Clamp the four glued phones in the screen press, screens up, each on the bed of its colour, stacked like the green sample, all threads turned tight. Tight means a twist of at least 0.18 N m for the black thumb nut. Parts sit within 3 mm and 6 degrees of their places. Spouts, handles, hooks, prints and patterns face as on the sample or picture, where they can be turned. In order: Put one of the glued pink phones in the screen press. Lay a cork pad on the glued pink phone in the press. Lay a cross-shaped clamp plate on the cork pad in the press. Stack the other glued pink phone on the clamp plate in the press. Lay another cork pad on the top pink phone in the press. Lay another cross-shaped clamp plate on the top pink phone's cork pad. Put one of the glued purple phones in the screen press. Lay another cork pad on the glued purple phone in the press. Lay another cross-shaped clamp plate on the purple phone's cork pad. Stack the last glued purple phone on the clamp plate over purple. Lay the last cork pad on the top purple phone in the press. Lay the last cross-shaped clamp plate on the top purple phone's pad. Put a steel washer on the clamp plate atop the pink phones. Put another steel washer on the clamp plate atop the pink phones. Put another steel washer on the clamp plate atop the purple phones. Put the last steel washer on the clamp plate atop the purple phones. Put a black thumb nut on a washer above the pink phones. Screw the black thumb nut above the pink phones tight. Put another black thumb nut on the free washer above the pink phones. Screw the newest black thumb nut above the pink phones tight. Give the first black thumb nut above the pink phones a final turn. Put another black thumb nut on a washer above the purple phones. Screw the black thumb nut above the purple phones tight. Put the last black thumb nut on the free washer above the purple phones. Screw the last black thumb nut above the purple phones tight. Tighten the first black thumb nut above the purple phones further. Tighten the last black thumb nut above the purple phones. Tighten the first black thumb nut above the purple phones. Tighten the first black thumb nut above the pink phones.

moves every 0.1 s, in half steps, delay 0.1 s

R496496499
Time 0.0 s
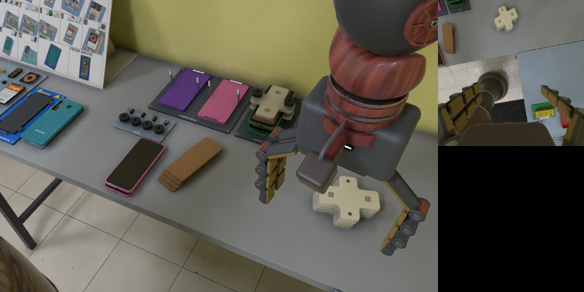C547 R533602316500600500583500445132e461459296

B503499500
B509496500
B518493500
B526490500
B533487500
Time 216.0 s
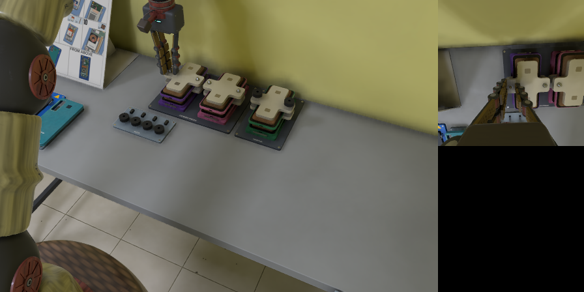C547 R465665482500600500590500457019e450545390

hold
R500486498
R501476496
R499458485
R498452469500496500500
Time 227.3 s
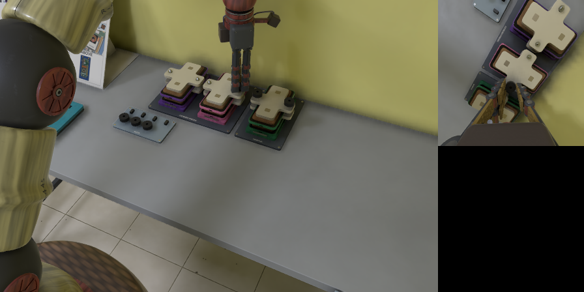C547 R512662459500600500494500600025e472539378

R501498496500570500500
R501498496500530500500
hold
hold
hold
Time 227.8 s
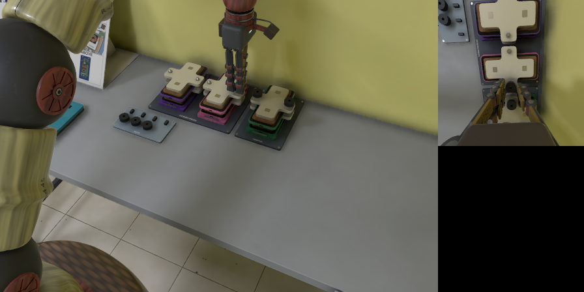C547 R512662459500600500543500590031e472539378

hold
R500496498
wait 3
R486496497
R478496498
R500496488
R531494478
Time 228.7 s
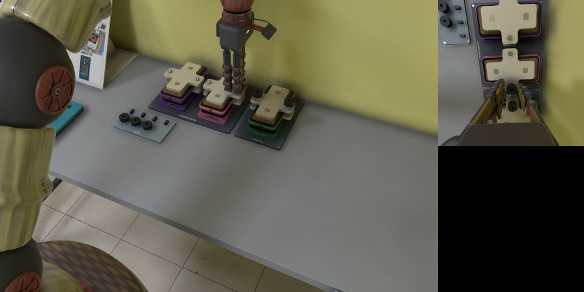C547 R511662459500600500543500590031e471538378

R538494485
R520494504
R488496520
R467498522
R463498511
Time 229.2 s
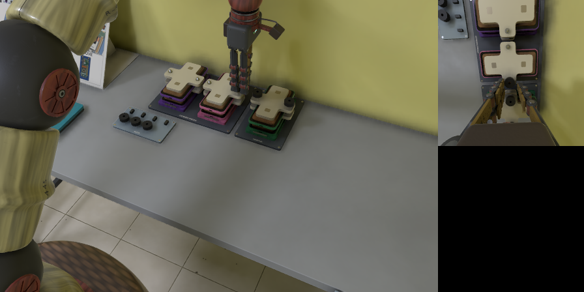C547 R514662459500600500543500590031e473539378

R479498494
R513498476
R540496471
R540496486
R517496506
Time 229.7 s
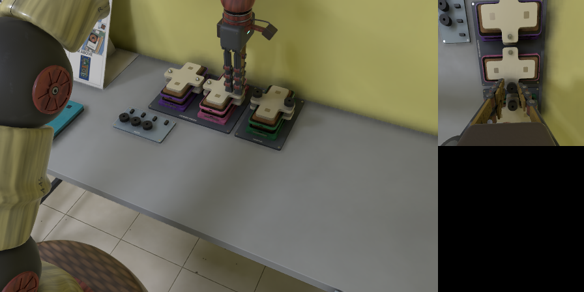C547 R511662459501600501543499590031e472538377

R483496521
R465496522
R463498511
R479498494
R511498476
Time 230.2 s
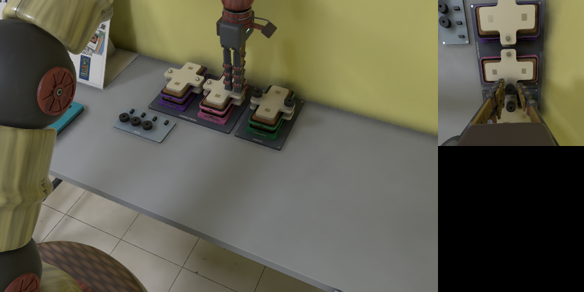C547 R510662461500600500543500590031e471539379

R540494471
R540494484
R517494506
R485496522
R467496522
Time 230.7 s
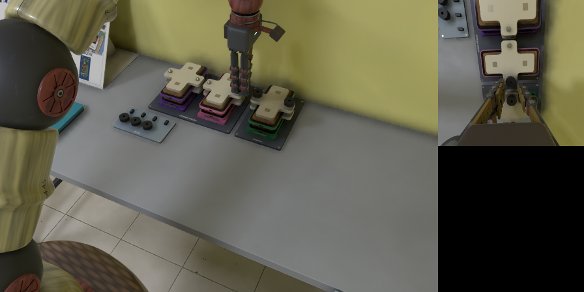C547 R515662458500600501543499590031e474539377

R465498509
R479498492
R511498478
R538494473
R540494486
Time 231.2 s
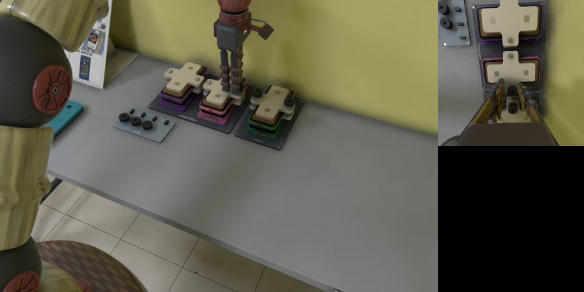C547 R509662460500600500543500590031e471538378

R518494504
R485496522
R465498522
R465498511
R479498494
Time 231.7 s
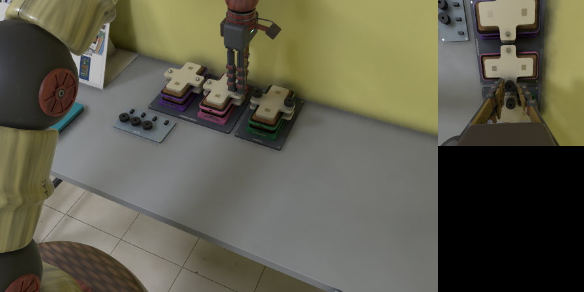C547 R512662460500600500543500590031e472540379

R513498476
R538494471
R540494486
R517494506
R485498522
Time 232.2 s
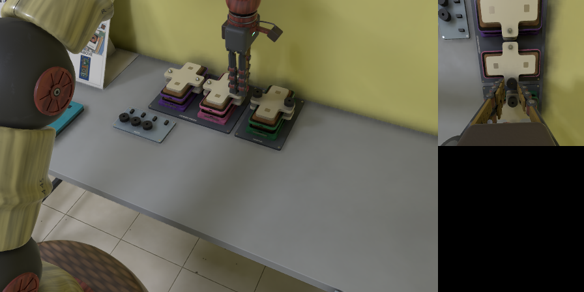C547 R515662457500600501543499590031e473538377

R465498522
R463498511
R479498494
R511498476
R538494471
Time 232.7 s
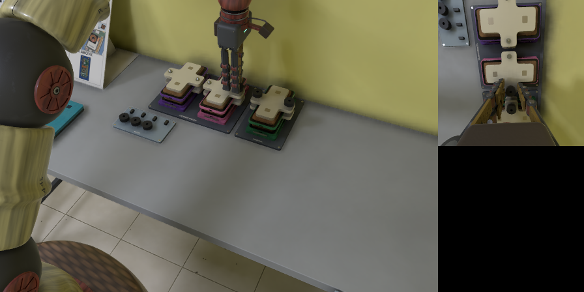C547 R509663460500600500543500590031e471539378

R540494486
R517494506
R485496522
R469498522
R480498510
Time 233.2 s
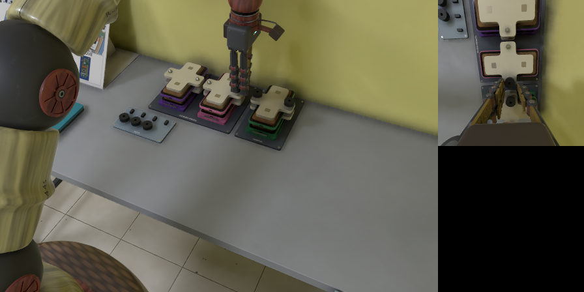C547 R514662459500600500543500590032e473540378

R500498492
R511498486
hold
hold
hold
